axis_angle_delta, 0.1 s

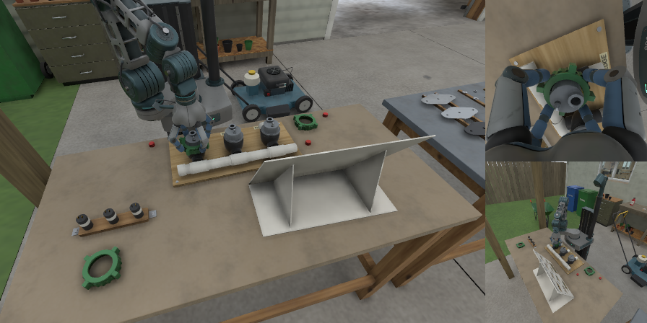R 358 5 89, 0 0 -100, -40 92 0, 81, tips 0 -51 157, 52 0 157, 0 49 157, -48 0 157. Base. Camera 1021 -11 647, -67 19 -72, 28 96 -1

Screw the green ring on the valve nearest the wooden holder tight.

position: -0.2 0.1 0.0; rotation: -0.01 0.01 -1.00 26.5; gripper: 6.7; thumb: 0.0 1.0 -0.2; index: -1.8 0.0 -0.4; middle: 0.0 -1.4 -0.3; ring: 1.3 0.0 -0.3
base: 0.0 0.0 0.0
